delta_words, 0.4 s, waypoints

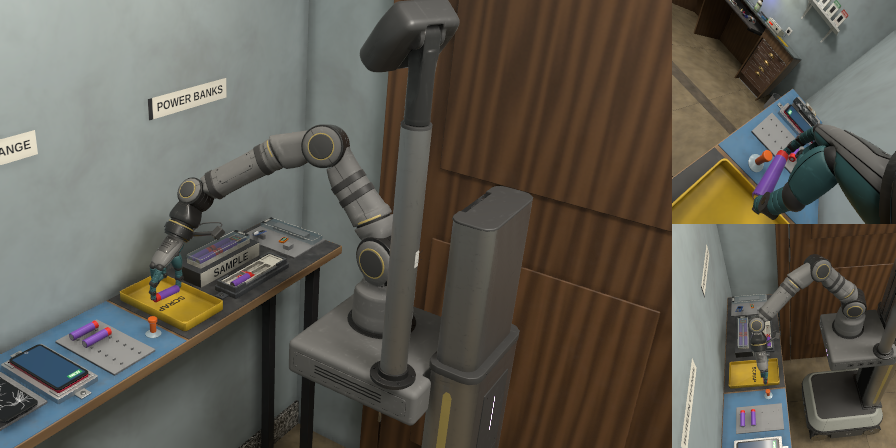R -330 864 1457, -3 100 -4, -57 -5 -82, 41, tips 14 3 105, 12 74 105, 6 38 53. Base. Camera 953, 2 43 90, 100 -5 0

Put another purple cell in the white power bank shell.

R right 103 up 5 away 124 tipnear 2 tipleft 1 close 15t501520499i502480498m500500500 B500500500
